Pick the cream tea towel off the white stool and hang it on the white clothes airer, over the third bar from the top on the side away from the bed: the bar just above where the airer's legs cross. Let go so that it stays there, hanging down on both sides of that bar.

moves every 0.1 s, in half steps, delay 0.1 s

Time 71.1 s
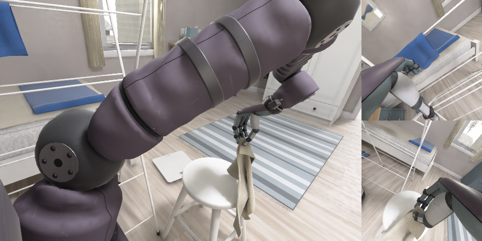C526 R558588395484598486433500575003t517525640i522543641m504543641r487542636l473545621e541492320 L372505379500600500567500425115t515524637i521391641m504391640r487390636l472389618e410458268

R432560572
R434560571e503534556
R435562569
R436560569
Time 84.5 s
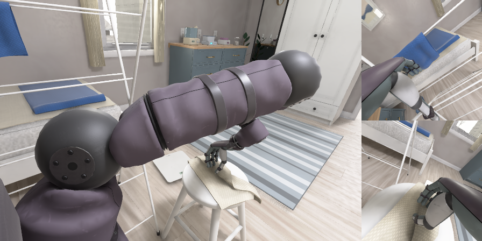C526 R544633409483598488443501582037t515516640i521568641m504569641r487566636l473569621e549517333 L372505379500600500567500425115t515524637i521391641m504391640r487390636l472389618e410458268

R482526479
R492530490
R506526501
R518518512
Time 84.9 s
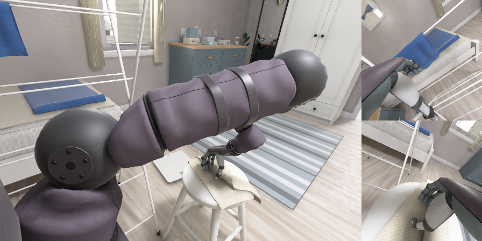C526 R541637405483598488445500583050t515510640i521574641m504575641r487575636l472578621e550517331 L372505379500600500567500425115t515524637i521391641m504391640r487390636l472389618e410458268

R526510519
R532506522
R532504522
R528504519
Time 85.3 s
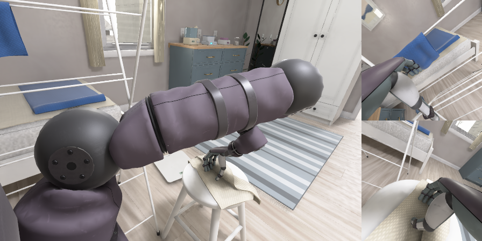C526 R544639408483598489444500583050t515510640i521574641m504575641r488574635l472578621e551521332 L372505379500600500567500425115t515524637i521391641m504391640r487390636l472389618e410458268

R520504513r499502502
hold
hold
hold
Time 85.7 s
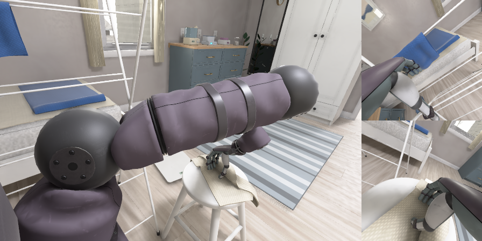C526 R548639410483598489444500583050t515510640i521574641m504575641r488574635l472578621e551524333 L372505379500600500567500425115t515524637i521391641m504391640r487390636l472389618e410458268

Rr498503502
hold
hold
hold
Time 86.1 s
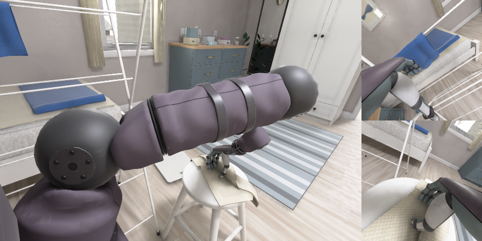C526 R548639410483598489444499583050t515509640i521574641m504575641r488574636l472578621e551524333 L372505379500600500567500425115t515524637i521391641m504391640r487390636l472389618e410458268

Rr499504502
hold
Rl500500499
R499506498502502492500
R499504496507502487500r498504501
R497504493512500482500
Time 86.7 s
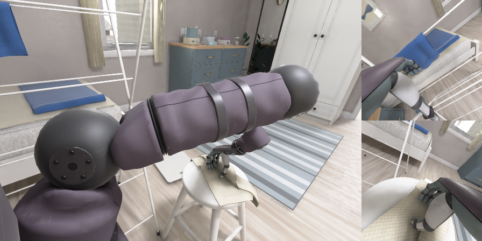C526 R548639411484598490445499583050t515510640i521574641m504575641r488574636l472578620e551524333 L372505379500600500567500425115t515524637i521391641m504391640r487390636l472389618e410458268

R497504495515500481500l500500501
R497502495512500484500
Rt500504500i500495500m500495500r500497501l500495501
R499502498t500505500r501495500
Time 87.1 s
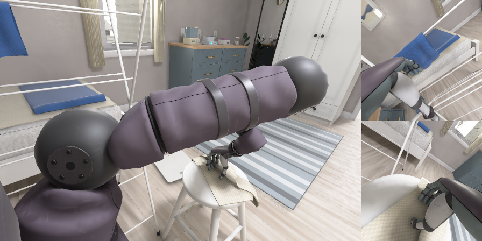C526 R548639410494600498445498583050t515510640i521574641m504575641r486576636l472578621e551520330 L372505379500600500567500425115t515524637i521391641m504391640r487390636l472389618e410458268

Ri500494500m500495500r501494500l500495500
Ri500494500m500495500r501494499l500495500
R500504498i500494500m500495500r500494500l500495500
Rt500503500i500494500m500495500r500494500l500495500
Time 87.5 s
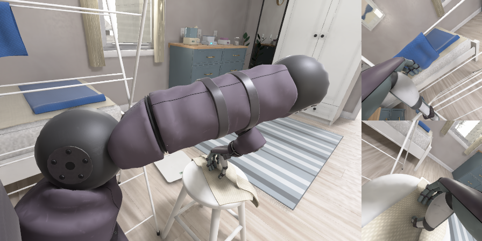C526 R548639410495600499445498583039t515513640i521566641m504568641r487571636l472571621e551519330 L372505379500600500567500425115t515524637i521391641m504391640r487390636l472389618e410458268

Rt500504500i500494500m500495500r500495500l500495500
Rt500505500i500494500m500495500r500494500l500494500
Rt499505500i500494500m500495500r500494500l500494500
R499504498t500505500i500494500m500495500r500495500l500494500
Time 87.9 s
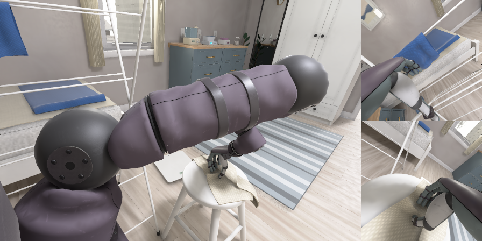C526 R548639410495600499445498583030t515516640i521559641m504562641r487565636l472564621e551519330 L372505379500600500567500425115t515524637i521391641m504391640r487390636l472389618e410458268

Rt500505500i500494500m500495500r500495500l500494500
Rt500506500i500494500m500495500r500495500l500494500
Rt500506500i500494500m500495500r500495500l500494500
Rt500506500i500494500m500495500r500495500l500494500
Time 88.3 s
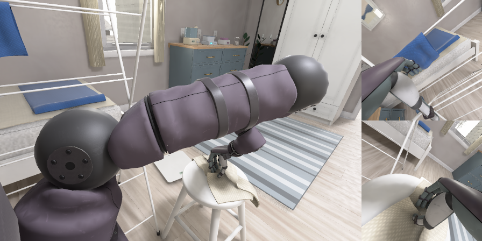C526 R548639411495600499445498583019t515520640i521552641m504555641r487559636l472556621e551519330 L372505379500600500567500425115t515524637i521391641m504391640r487390636l472389618e410458268

Rt500506500i500493500m500495500r500495500l500494500
Rt500507500i500493500m500495500r500495500l500494500
Rt500507500i500494499m500495500r500495500l500494500
Rt500508500m500495500r500495500l500495499
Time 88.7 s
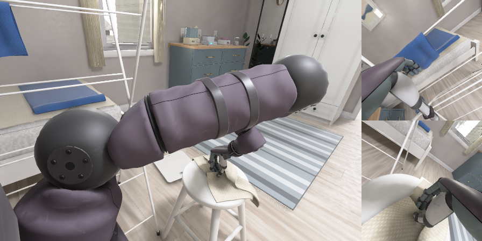C526 R548639411495600499445498583008t515525640i521545642m504549641r487554636l472549621e551519330 L372505379500600500567500425115t515524637i521391641m504391640r487390636l472389618e410458268

R499504496t500503499m500495500r500495500
Rm500495500r500495500
R499504498t500511497i499494497m500498498r501492500
Rt501519496i498491496m500497498
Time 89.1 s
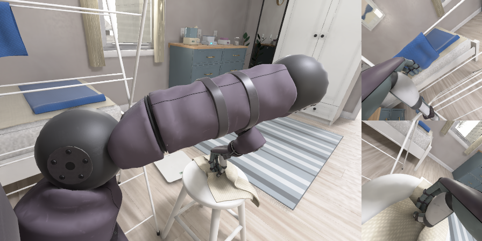C526 R548639411495600499445498583004t515525640i522544641m504545641r487548636l472545620e551519330 L372505379500600500567500425115t515524637i521391641m504391640r487390636l472389618e410458268

Rt502526493i497488494m500496497
hold
hold
hold
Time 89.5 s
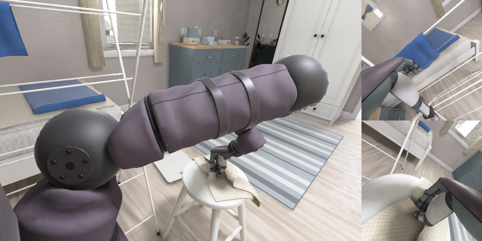C526 R548639410495600498445499583002t515527640i520544641m504544640r488543636l472545620e551519330 L372505379500600500567500425115t515524637i521391641m504391640r487390636l472389618e410458268

hold
hold
hold
R500484498
R500466498
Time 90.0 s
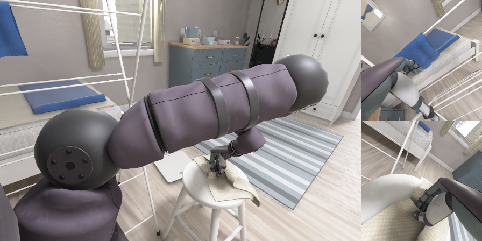C526 R548639410495600498445499583002t514528640i520544641m504544640r488543636l472545620e551519330 L372505379500600500567500425115t515524637i521391641m504391640r487390636l472389618e410458268

R499440498500500502500
R492416498500498502500
R486394499501496502500
R480378497503492503500
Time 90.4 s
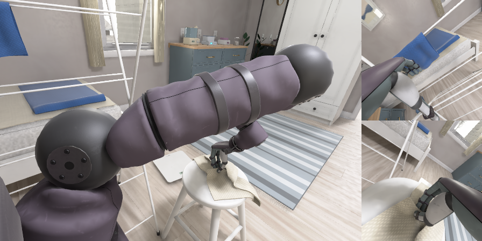C526 R548632410494600498445498583001t514528640i520544641m504544640r488543636l472545620e549513328 L372505379500600500567500425115t515524637i521391641m504391640r487390636l472389618e410458268

R476368498505490503500
R472362497505488503500e466418471
R470360497503488505500
R470360497503488505500
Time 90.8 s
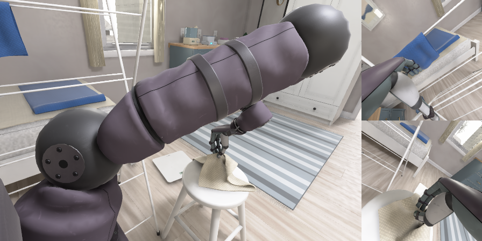C526 R544611410493600501441496580001t515528640i520544641m504544640r488542636l472545620e545500323 L372505379500600500567500425115t515524637i521391641m504391640r487390636l472389618e410458268

R470360497503488505500
R470360497505488505500
R468360497505488505500
R462364495506488508500e459446474
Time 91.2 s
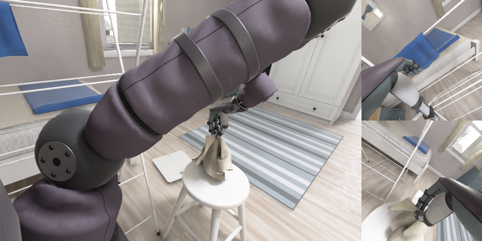C526 R539589410491600502435492576001t515528640i520545642m504544640r488542636l472545620e538488318 L372505379500600500567500425115t515524637i521391641m504391640r487390636l472389618e410458268

R448378496511488513500e466458469
R429394496516490520500e481474460
R409412495520492527500
R394424496525492535500t502523493
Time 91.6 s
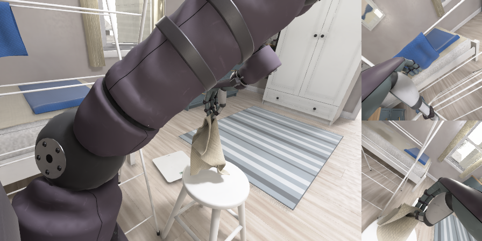C526 R531568410485599507431484571001t515528640i520545642m504544640r488542636l472545620e532480312 L372505379500600500567500425115t515524637i521391641m504391640r487390636l472389618e410458268

R386432496526492537500
R382436495528492539500
R380436494528492539500
R380438494530492540500
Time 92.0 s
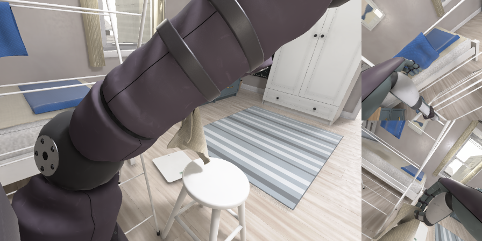C526 R512556410466592519434462564001t515529640i520545642m504544640r488542636l472545620e534482303 L372505379500600500567500425115t515524637i521391641m504391640r487390636l472389618e410458268

R382440495530492540500
R382444495528492537500i499485493
R384450495528494537500t502523493
R386456496526494537500e550586497
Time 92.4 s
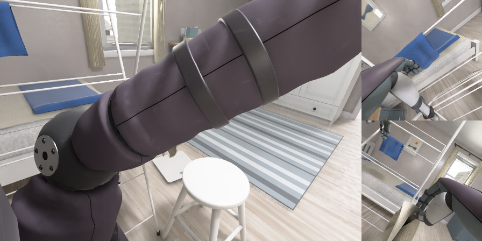C526 R492546410446578531442438553001t515529640i520546642m504545640r488542636l472545620e541491296 L372505379500600500567500425115t515524637i521391641m504391640r487390636l472389618e410458268

R386460496526494537500m501495497
R388462496527494535500
R388462496527494535500
R388462496527494535500
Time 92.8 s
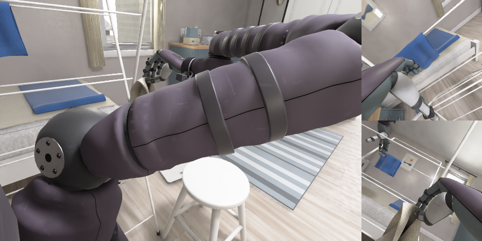C526 R472538410431560540455421541001t515530640i520546643m505545641r488542636l472545620e549506296 L372505379500600500567500425115t515524637i521391641m504391640r487390636l472389618e410458268

R386462496527494535500
R388464496527494533500
R398466497524496530500e512650587
R414472498521496525500e499622584
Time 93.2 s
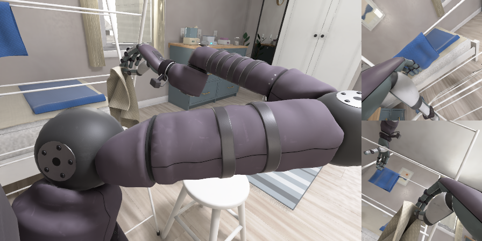C526 R453531410419539545470408527001t515530640i520547643m505545641r488542636l472545620e556530306 L372505379500600500567500425115t515524637i521391641m504391640r487390636l472389618e410458268

R443482497512498517500
R471490499
hold
R499496498502500500500
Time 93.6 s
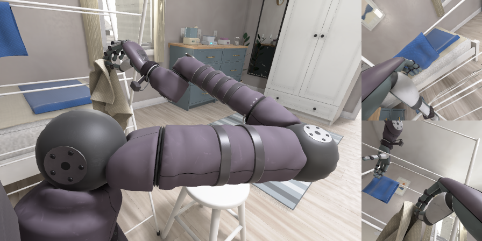C526 R442527410415526546481404518001t516530640i520547643m505546641r488542636l472545620e556546317 L372505379500600500567500425115t515524637i521391641m504391640r487390636l472389618e410458268

R500498498
hold
hold
hold
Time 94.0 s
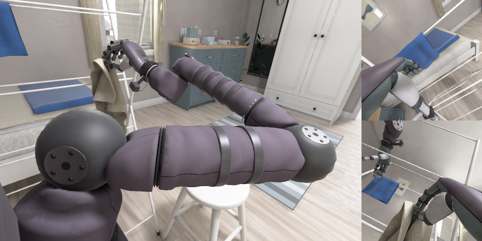C526 R442527410415525546481403517001t516531640i520547643m505546641r488542636l472545620e556546317 L372505379500600500567500425115t515524637i521391641m504391640r487390636l472389618e410458268

hold
hold
hold
hold
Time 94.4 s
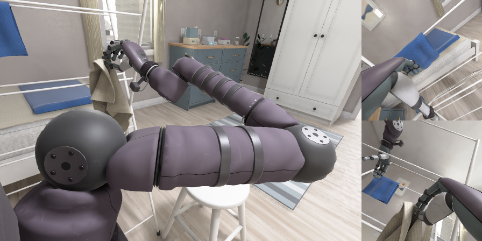C526 R442527410415525546481403517001t516531640i520547643m505546641r488542636l472545620e556546317 L372505379500600500567500425115t515524637i521391641m504391640r487390636l472389618e410458268

hold
hold
hold
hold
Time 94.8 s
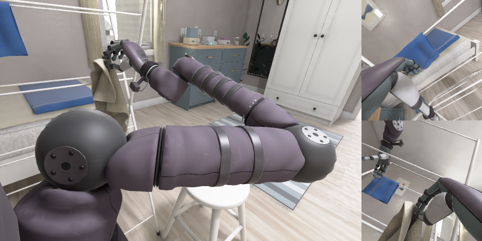C526 R442527410415525546481403517001t516531640i520547643m505546641r488542636l472545620e556546317 L372505379500600500567500425115t515524637i521391641m504391640r487390636l472389618e410458268

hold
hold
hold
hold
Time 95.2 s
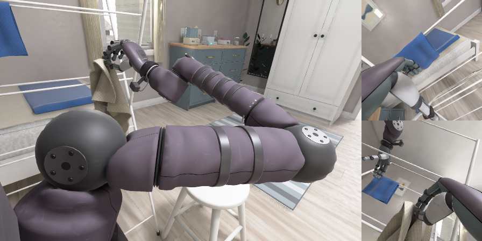C526 R442527410415525546481403517001t516531640i520547643m505546641r488542636l472545620e556546317 L372505379500600500567500425115t515524637i521391641m504391640r487390636l472389618e410458268

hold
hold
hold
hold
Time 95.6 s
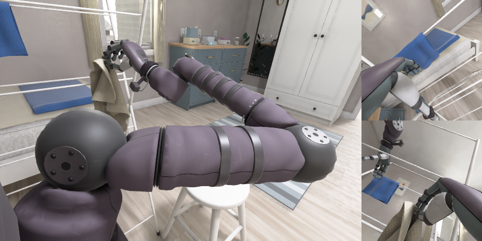C526 R442527410415525546481403517001t516531640i520547643m505546641r488542636l472545620e556546317 L372505379500600500567500425115t515524637i521391641m504391640r487390636l472389618e410458268

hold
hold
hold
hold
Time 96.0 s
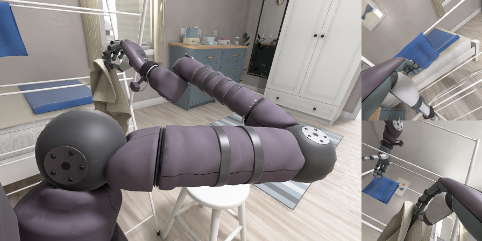C526 R442527410415525546481403517001t516531640i520547643m505546641r488542636l472545620e556546317 L372505379500600500567500425115t515524637i521391641m504391640r487390636l472389618e410458268

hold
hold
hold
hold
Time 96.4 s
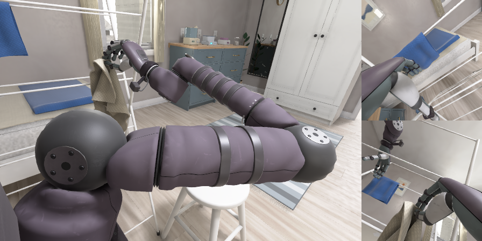C526 R442527410415525546481403517001t516531640i520547643m505546641r488542636l472545620e556546317 L372505379500600500567500425115t515524637i521391641m504391640r487390636l472389618e410458268

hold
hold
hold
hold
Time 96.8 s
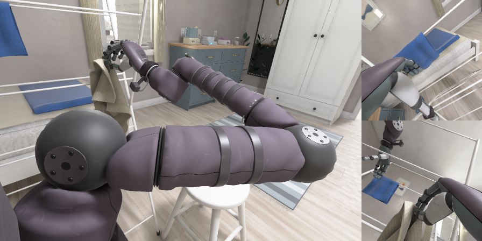C526 R442527410415525546481403517001t516531640i520547643m505546641r488542636l472545620e556546317 L372505379500600500567500425115t515524637i521391641m504391640r487390636l472389618e410458268

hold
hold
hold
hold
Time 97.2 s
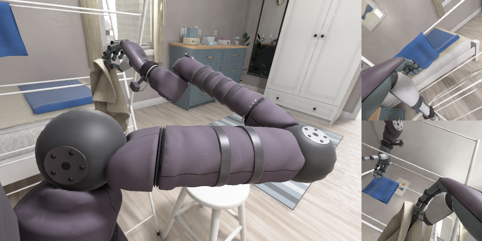C526 R442527410415525546481403517001t516531640i520547643m505546641r488542636l472545620e556546317 L372505379500600500567500425115t515524637i521391641m504391640r487390636l472389618e410458268

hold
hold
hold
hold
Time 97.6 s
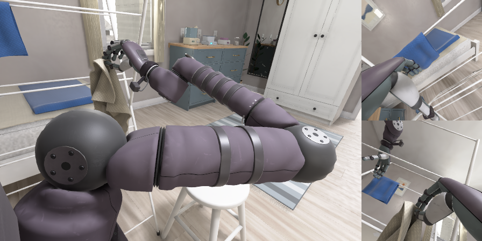C526 R442527410415525546481403517001t516531640i520547643m505546641r488542636l472545620e556546317 L372505379500600500567500425115t515524637i521391641m504391640r487390636l472389618e410458268

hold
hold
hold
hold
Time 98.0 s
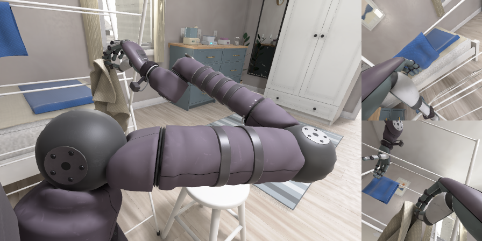C526 R442527410415525546481403517001t516531640i520547643m505546641r488542636l472545620e556546317 L372505379500600500567500425115t515524637i521391641m504391640r487390636l472389618e410458268

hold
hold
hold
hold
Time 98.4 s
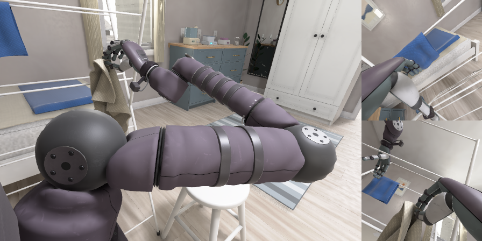C526 R442527410415525546481403517001t516531640i520547643m505546641r488542636l472545620e556546317 L372505379500600500567500425115t515524637i521391641m504391640r487390636l472389618e410458268

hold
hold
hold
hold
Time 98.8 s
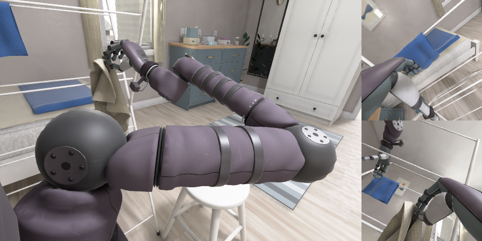C526 R442527410415525546481403517001t516531640i520547643m505546641r488542636l472545620e556546317 L372505379500600500567500425115t515524637i521391641m504391640r487390636l472389618e410458268

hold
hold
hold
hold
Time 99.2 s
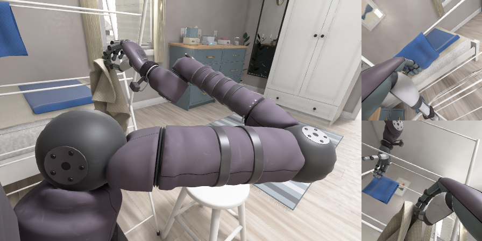C526 R442527410415525546481403517001t516531640i520547643m505546641r488542636l472545620e556546317 L372505379500600500567500425115t515524637i521391641m504391640r487390636l472389618e410458268

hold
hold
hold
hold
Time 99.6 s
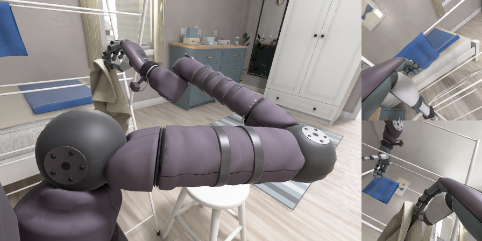C526 R442527410415525546481403517001t516531640i520547643m505546641r488542636l472545620e556546317 L372505379500600500567500425115t515524637i521391641m504391640r487390636l472389618e410458268

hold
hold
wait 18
R483486512505500503500e495510530
R467474527508500508500e485520562
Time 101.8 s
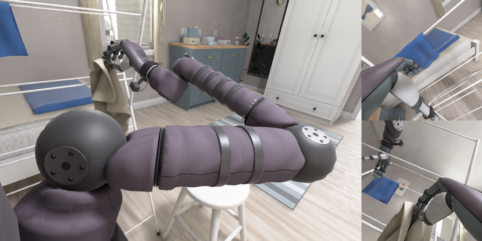C526 R442527410415525546481403517001t516531640i520547643m505546641r488542636l472545620e556546317 L372505379500600500567500425115t515524637i521391641m504391640r487390636l472389618e410458268

R449462543511502513500e478532592
R439456551515502516500e469546608
R433450556515502516500e456550617
R431450558517502516500e445554619
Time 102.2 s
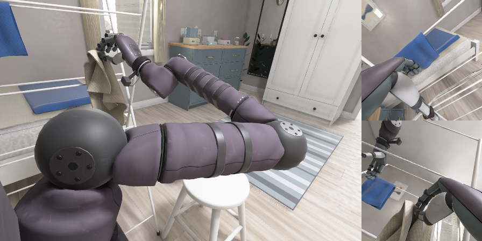C526 R434521417414516548488401511001t516531640i520547643m505546641r488542636l472545620e553550329 L372505379500600500567500425115t515524637i521391641m504391640r487390636l472389618e410458268

R431454560513502515500e440546613
R431458560511504513500e438534607
R432466564e435520600
R433472566505506505500e435514592
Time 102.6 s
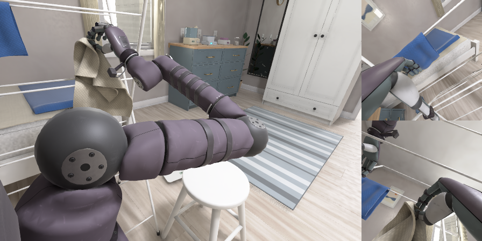C526 R422513428413506550495400504001t516531640i520547643m505546641r488542636l472545620e544557348 L372505379500600500567500425115t515524637i521391641m504391640r487390636l472389618e410458268

R435476569e433510585
R435478567502506500500e432508579
R437476565500506500500e434504571
R443474560499506498500e438498563
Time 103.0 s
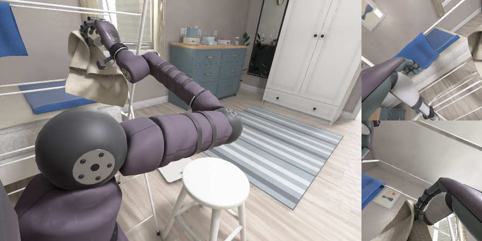C526 R412509439415504552497400503001t516531640i520547643m505546641r488542636l472545620e534558363 L372505379500600500567500425115t515524637i521391641m504391640r487390636l472389618e410458268

R449474552499506498500e444496553
R459476544499506498500e453496542
R473482529e469496528
Re482500514
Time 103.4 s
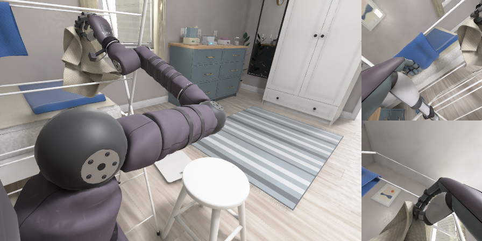C526 R403506448416506554495400504001t516531640i520547643m505546641r488542636l472545620e524557372 L372505379500600500567500425115t515524637i521391641m504391640r487390636l472389618e410458268

hold
R499496498500500500500
hold
hold
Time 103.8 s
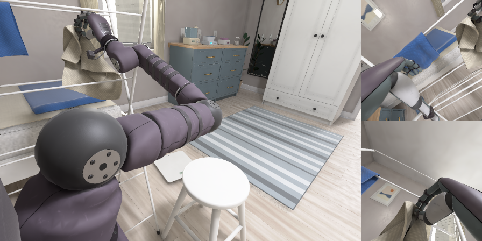C526 R403505450417506555495400504001t516531640i520547643m505546641r488542636l472545620e522557374 L372505379500600500567500425115t515524637i521391641m504391640r487390636l472389618e410458268

hold
hold
hold
hold
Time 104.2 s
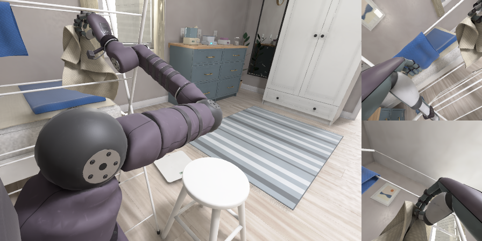C526 R402505450417506555495400504001t516531640i520547643m505546641r488542636l472545620e522557374 L372505379500600500567500425115t515524637i521391641m504391640r487390636l472389618e410458268

hold
hold
R499498498
hold
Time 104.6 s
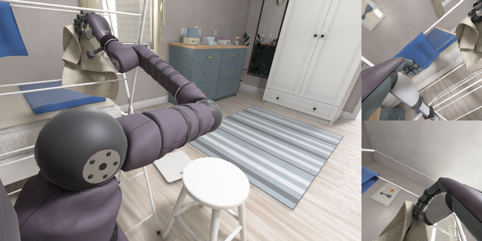C526 R402505450417506555495400504001t516531640i520547643m505546641r488542636l472545620e522557374 L372505379500600500567500425115t515524637i521391641m504391640r487390636l472389618e410458268

hold
hold
hold
hold
